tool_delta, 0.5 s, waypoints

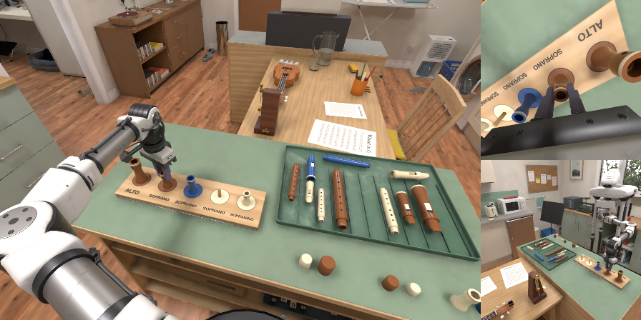R -251 568 530, 0 100 0, -83 0 56, 25. Base. Camera 644, 0 69 73, 100 0 0

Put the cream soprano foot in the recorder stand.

R500500501500500500520
